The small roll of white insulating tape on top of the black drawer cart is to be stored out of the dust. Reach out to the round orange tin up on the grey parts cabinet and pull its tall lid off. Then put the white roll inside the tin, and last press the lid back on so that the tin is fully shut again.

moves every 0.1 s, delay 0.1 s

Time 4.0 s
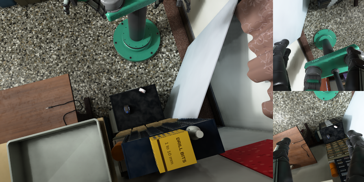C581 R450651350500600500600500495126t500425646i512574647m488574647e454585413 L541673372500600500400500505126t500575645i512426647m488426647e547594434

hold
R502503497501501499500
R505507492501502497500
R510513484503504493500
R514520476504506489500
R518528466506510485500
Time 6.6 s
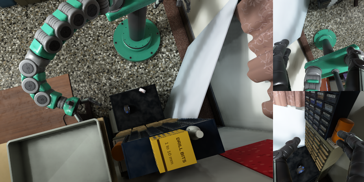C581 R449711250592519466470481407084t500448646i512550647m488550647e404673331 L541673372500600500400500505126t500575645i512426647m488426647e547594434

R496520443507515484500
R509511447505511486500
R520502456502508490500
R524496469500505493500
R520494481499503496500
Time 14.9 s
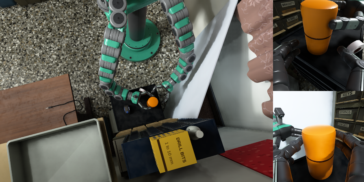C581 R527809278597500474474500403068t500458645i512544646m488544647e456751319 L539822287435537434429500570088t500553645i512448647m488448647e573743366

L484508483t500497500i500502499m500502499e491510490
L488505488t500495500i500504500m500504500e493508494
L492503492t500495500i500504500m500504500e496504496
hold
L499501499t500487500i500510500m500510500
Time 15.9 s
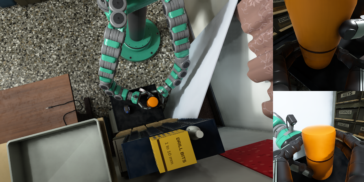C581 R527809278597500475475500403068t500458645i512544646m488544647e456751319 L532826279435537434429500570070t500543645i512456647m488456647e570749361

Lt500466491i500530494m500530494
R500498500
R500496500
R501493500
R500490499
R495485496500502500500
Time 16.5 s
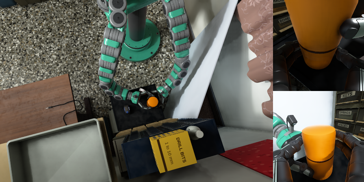C581 R527808278597500474474500403068t500458645i512544647m488544647e456749319 L532826279435537434429500570068t500542645i512457647m488457647e570749361

R487483490500505500500 Lt500474495i500522497m500522497
R478485483500509500500 Lt500491499i500508499m500508499
R471490477500512500500 Lt500501500i500499500m500499500
R466494472500514500500 Lt500501500m500499500
R465498471500514500500 Lt500501500i500498500m500498500
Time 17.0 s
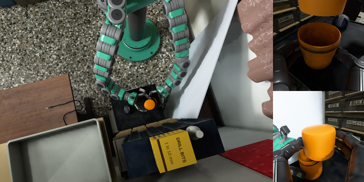C581 R519801271593500463463500407068t500458645i512544647m488544647e450742320 L532826279435537434429500570070t500544645i512457647m488456647e570749361

R467500473500514500500 Lt500501500i500498500m500498500
R469501475500514500500 Lt500506500i500494500m500494500
R477501481500511500500 Lt500510500i500492500m500492500
R486501488500507500500 Lt500508500i500494500m500494500
R494501495 Lt500504500m500497500
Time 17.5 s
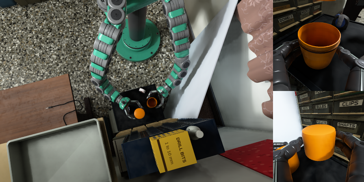C581 R502801257582500443443500418068t500458645i512544647m488544647e445742322 L532826279435537434429500570082t500550645i512451647m488451647e570749361

R498500498
hold
hold
L503495503
L507488507
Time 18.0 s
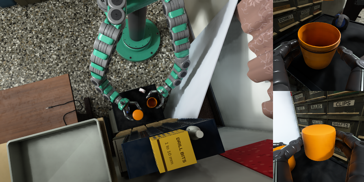C581 R501801255580500440440500420068t500458645i512544647m488544647e445743322 L532826279435537434429500570088t500553645i512448647m488448647e570749361

L513478512501502498500
L516469515501505495500
L513463515502511489500
L506462513503518483500t500495500i500503500m500502500
L500468510503522479500t500489500i500508500m500508500
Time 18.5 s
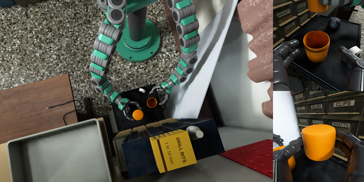C581 R501801255580500440440500420068t500458645i512544647m488544647e445743322 L537813286434546441436506577088t500553645i512448647m488448647e577731362

L494477508504523478500t500486500i500512500m500512500
L489484507504522477500t500491500i500512500m500512500
L485490508504522477500t500495500i500512500m500512500
L482493508503522477500t500498500i500512500m500512500
L480496508503522478500t500495500i500512500m500512500
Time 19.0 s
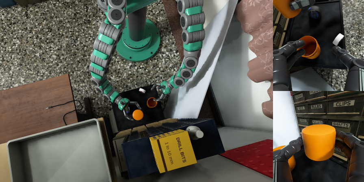C581 R501801255580500440440500420068t500458645i512544647m488544647e445743322 L532804291440574471477519595060t500540646i512463647m488463647e574707355

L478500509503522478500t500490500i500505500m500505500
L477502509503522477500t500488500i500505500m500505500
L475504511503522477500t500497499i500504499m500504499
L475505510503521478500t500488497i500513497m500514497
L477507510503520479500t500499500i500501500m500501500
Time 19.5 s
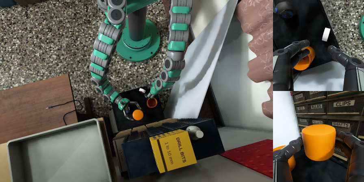C581 R501801255580500440440500420068t500458645i512544647m488544647e445743322 L521805296468595495523513596040t500530645i512473646m488473646e553701351

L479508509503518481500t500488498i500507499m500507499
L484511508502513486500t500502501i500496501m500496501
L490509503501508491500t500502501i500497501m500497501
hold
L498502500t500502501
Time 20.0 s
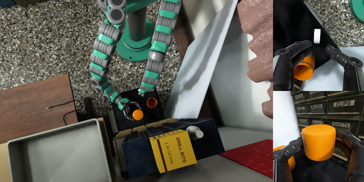C581 R501801255580500440440500420068t500458645i512544647m488544647e445743322 L513809300493600504548500588033t500526645i512476646m488476646e533707350

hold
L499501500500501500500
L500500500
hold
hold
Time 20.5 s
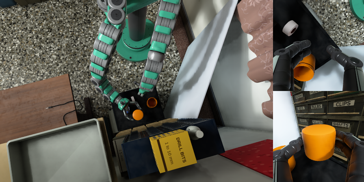C581 R501801255580500440440500420068t500458645i512544647m488544647e445743322 L513809300494600504549500587036t500527646i512474647m488474647e532708350

hold
L497500499498502498500
L492499499495506496500
L485499498492511493500
L481499497489515491500
L476500496487519489500
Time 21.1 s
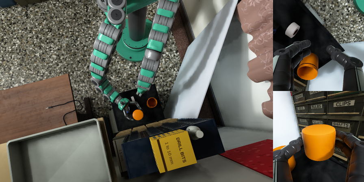C581 R501801255580500440440500420068t500458645i512544647m488544647e445743322 L510809299499600498556502583036t500527646i512474647m488474647e527706352

L475501496485521487500
L473503496484522486500
L475505497485521486500
L476505496486520488500
L478507497487518489500
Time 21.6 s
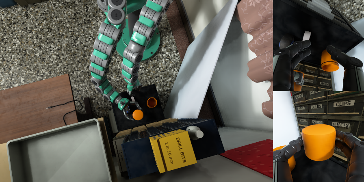C581 R501801255580500440440500420068t500458645i512544647m488544647e445743322 L498810296515594470583504556036t500527646i512474647m488474647e508705362

L485506498490513492500
L489503499493509495500
L496501499
hold
hold
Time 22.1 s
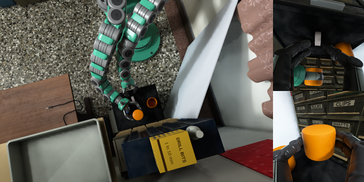C581 R501801255580500440440500420068t500458645i512544647m488544647e445743322 L490812295519586452593500536036t500527646i512474647m488474647e501709368

L501504498
L502508495
L503514491500499500500
L503518487
L505521486
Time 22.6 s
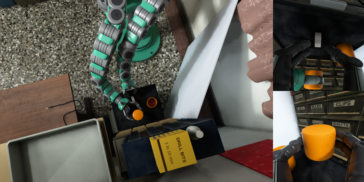C581 R501801255580500440440500420068t500458645i512544647m488544647e445743322 L491815293519586453593500537036t500527646i512474647m488474647e502713366

L506522487499499500500t500499500i500501500m500501500
L504517490t500496499i500503499m500503499
L502511495t500499500i500501500m500501500
L502505497
L501501498
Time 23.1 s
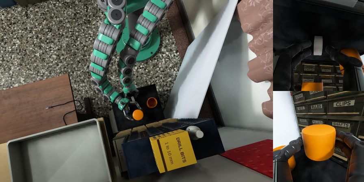C581 R501801255580500440440500420068t500458645i512544647m488544647e445743322 L493825287520586453592500538032t500525645i512476646m488476646e505726363

hold
Lt500497500i500503500m500503500
Lt500492500i500508500m500509500
Lt500497499i500502499m500503499
Lt500487496i500510497m500510497
Lt500497500i500504500m500503500
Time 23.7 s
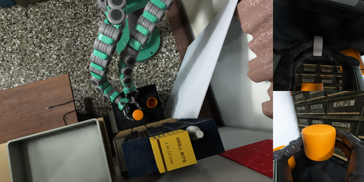C581 R501801255580500440440500420068t500458645i512544647m488544647e445743322 L493825287520586452592500538023t500520645i512480647m488481647e505726363

Lt500497501i500503501m500503501
Lt500498500i500501500m500502500
Lt500485494i500510496m500511496
Lt500475486i500519491m500519491
hold
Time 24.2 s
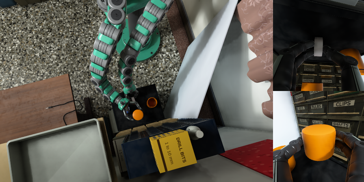C581 R501801255580500440440500420068t500458645i512544647m488544647e445743322 L493825287520586452592500538015t500516645i512483646m488484646e505726363

Lt500476487i500520491m500521491
Lt500475487i500522491m500522490
Lt500475486i500523490m500523489
L500499500m500523490
L501495502
L503488505501500500500
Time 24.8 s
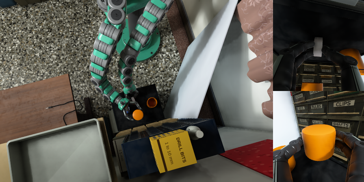C581 R501801255580500440440500420068t500458645i512544647m488544647e445743322 L493825287520586452592500538013t500514643i512484646m488484646e505726363

L508479507502501501500
L514472508503503501500
L524465505506504501500
L532466501509506502500
L537468494510507504500
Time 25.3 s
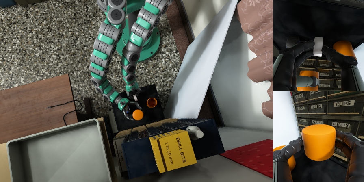C581 R501801255580500440440500420068t500458645i512544647m488544647e445743322 L499813290516588455594500534012t500514643i512484645m488484646e508709364

L542474490511508504500
L543480486512509504500
L544486483513509504500
L540492480512509505500
L535498481510508504500e540522480
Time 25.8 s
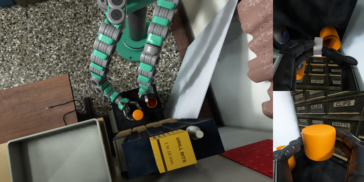C581 R501801255580500440440500420068t500458645i512544647m488544647e445743322 L520800285504596471598502521012t500514643i512484645m488484646e531698355

L524503485506506503500e525523486
L513507492503503501500
L506505496
L502503499500500500500
hold
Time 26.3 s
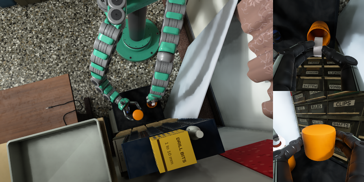C581 R501801255580500440440500420068t500458645i512544647m488544647e445743322 L531802279498598481599504512012t500514643i512484645m488484646e543708349

hold
L500502499
L500505500t500476487i500522490
L500510500
L501514500
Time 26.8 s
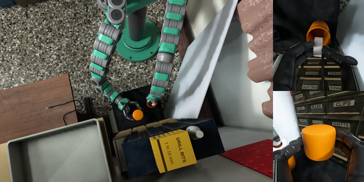C581 R501801255580500440440500420068t500458645i512544647m488544647e445743322 L531803278498598481599504512012t500514643i512484645m488484646e543709349

L501518500
L500521500
L500521501
L500518501
L500511500
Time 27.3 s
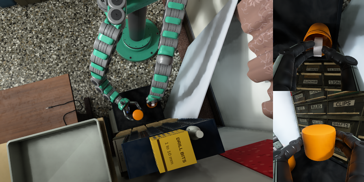C581 R501801255580500440440500420068t500458645i512544647m488544647e445743322 L531812278498598481599504512013t500514643i512484645m488484646e543718348

L500506499t500481491i500517493m500518492
L500503499t500493498i500506498m500506498
Lt500501500i500499500m500499500
Lt500501500
Lt500501499i500498500m500498500
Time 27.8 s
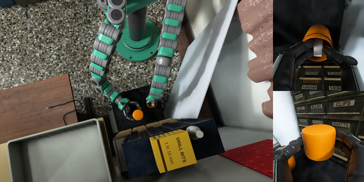C581 R501801255580500440440500420068t500458645i512544647m488544647e445743322 L531816278498598481599504512015t500515644i512483646m488483646e543722348

hold
hold
hold
hold
hold
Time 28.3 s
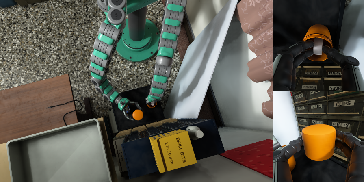C581 R501801255580500440440500420068t500458645i512544647m488544647e445743322 L531816278498598481599504512018t500517644i512481646m488481646e543721348

Lt500502501m500499500
Lt500504501i500499500
Lt500504502i500499501
Lt500503501m500499500
Lt500502501i500499501
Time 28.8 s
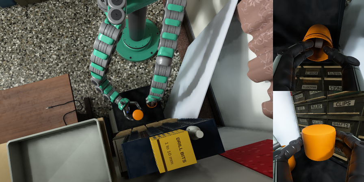C581 R501801255580500440440500420068t500458645i512544647m488544647e445743322 L531816278498598481599504512021t500519644i512481646m488481646e543721348

L500497500
L501492501
L503484502
L508474505
L516469510t500505500i500495499m500495500
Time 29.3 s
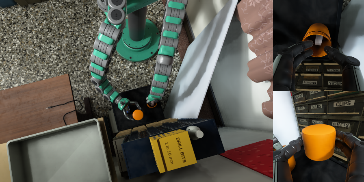C581 R501801255580500440440500420068t500458645i512544647m488544647e445743322 L532811279498598480599505512024t500521645i512480647m488480646e544717349

L524468515t500510500i500490499m500490500
L530470521t500512500i500488500m500488500
R504500504500499500500 L537473525
R509500508500497500500 L543478530
R518500514500493500500 L543484529
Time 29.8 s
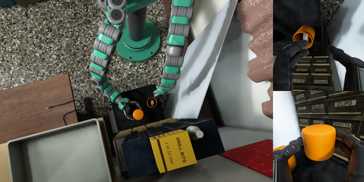C581 R502801257581500441441500419068t500458645i512544647m488544647e445743322 L547796289498598480599505512047t500533645i512469647m488469646e552692354

R527500521500489500500 L538488525
R534501527500486500500 L526492517
R537502530500484500500 L517497512
R536503529500484500500 L508499507
R533504526500485500500
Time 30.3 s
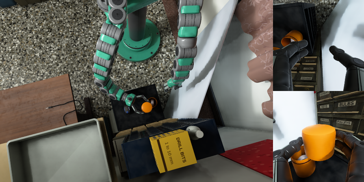C581 R518801270592500461461500408068t500458645i512544647m488544647e450743321 L562791299498598480599505512049t500534645i512468647m488468646e561680360

R526505520500489500500
R516505513500493500500
R507503506
R502501502
hold
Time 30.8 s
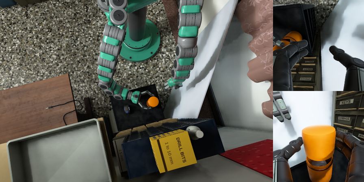C581 R528803278597500474474500403068t500458645i512544647m488544647e455745319 L562791300498598481599505512049t500534645i512468647m488468646e561679360

hold
R499507501
R498512501
R498513501
R499511501
R500509500
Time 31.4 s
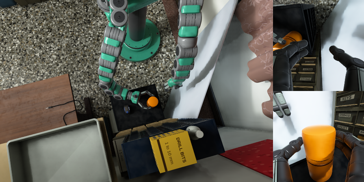C581 R527807278597500474474500403068t500458645i512544647m488544647e456749319 L562791300498598481599505512049t500534645i512468647m488468646e561679360

R501507500e499506498
R501506500e496504497
R499507500e496504497
hold
R500505500501500501500
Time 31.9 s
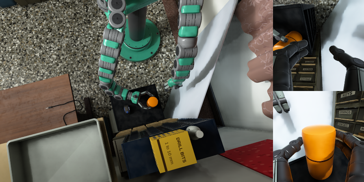C581 R527810278597499474474499403068t500458645i512544646m488544647e455752318 L562791300498598481599504512049t500534645i512468647m488468646e561679360

R500501501
R500497501e495494497
R500492500
R499487499
R500491500
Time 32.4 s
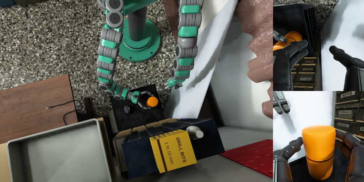C581 R527808278597500474474500403068t500458645i512544647m488544647e453749318 L562791300498598481599505512049t500534645i512468647m488468646e561679360

hold
R500500500 L500500500
hold
hold
hold
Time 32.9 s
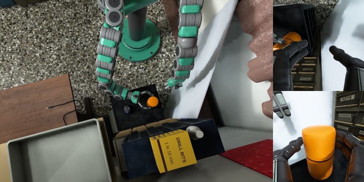C581 R527806278597500474474500403068t500458645i512544647m488544647e453747317 L562791300498598481599505512049t500534645i512468647m488468646e561679360

hold
hold
R500494500
R499487500
R498476500
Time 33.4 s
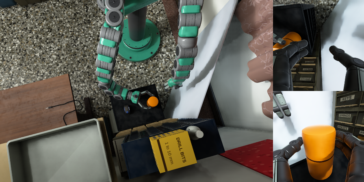C581 R527805278597500474474500403068t500458645i512544647m488544647e453746317 L562791300498598481599505512049t500534645i512468647m488468646e561679360

R496466499
R491455497
R484448495499501500500
R477443493
R471443491500502499500
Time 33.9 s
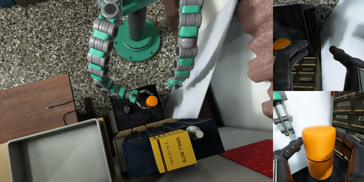C581 R523786277596501473473500404068t500458645i512544647m488544647e445727318 L562791300498598481599505512049t500534645i512468647m488468646e561679360

R466446490500502499500
R464446488500502499500
R461449486500503500500
R460451484500504500500
R458454481500504500500
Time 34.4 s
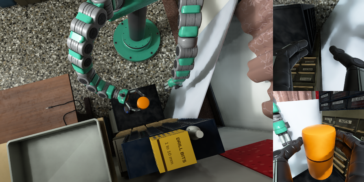C581 R506758271595500468468500405068t500458645i512544647m488544647e427703323 L562791300498598481599505512049t500534645i512468647m488467646e561679360

R458455479499504500500
R458457477499504500500e477470505
R459457475500504499500e480472504
R460459472500505499500
R461460468500505499500
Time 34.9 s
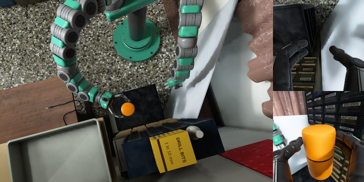C581 R484734260592501461461500408068t500458645i512544647m488544647e414686327 L562791300498598481599505512049t500534645i512468647m488467646e561679360

R464463462500505500500
R469466457500505500500 L500500500
R477470450499505499500
R487476445499505499500
R502485445500505499500
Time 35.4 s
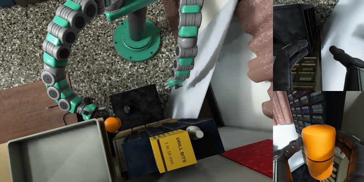C581 R466715238589501455455500411068t500458645i512544647m488544647e411681323 L562791300498598481599504512049t500534645i512468647m488467646e561679360

R513492448
R519498454e521531473
R523502461
R521504471
R518504480499502499500
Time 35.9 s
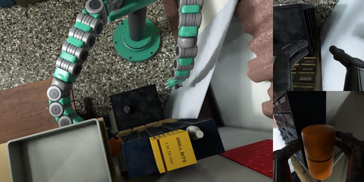C581 R472711213588501452452500412068t500458645i512544647m488544647e421697308 L562791300498598481599504512049t500534645i512468647m488467646e561679360

R510504489
R504508495
R500508499
R500507500
R501504500
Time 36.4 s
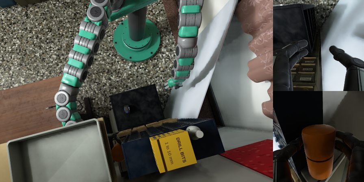C581 R477714208587500451451500413068t500458645i512544647m488544647e424705305 L562791300498598481599504512049t500534645i512468647m488467646e561679360

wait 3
R500501500t500523496i500481498m500481498
Rt500505500i500495500m500495500
Rt500499500i500501500m500501500
Rt500499500i500501500m500501500
Rt500499500i500502500m500502500
